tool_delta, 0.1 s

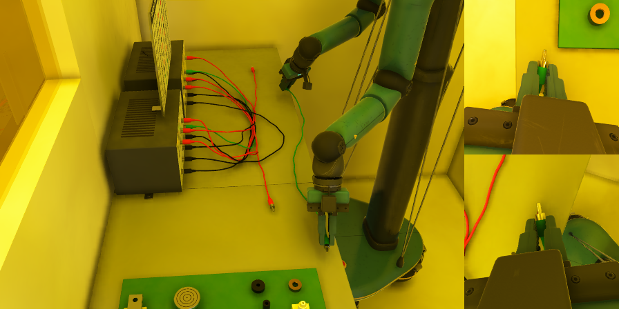R 181 842 1458, -27 86 43, 85 1 52, 12. L 211 836 716, -1 86 -51, -99 5 9, 12. Base. Camera 895, -1 62 78, 100 2 0

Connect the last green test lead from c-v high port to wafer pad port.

R525484472508502492494 L496508452496501517494 B500500500
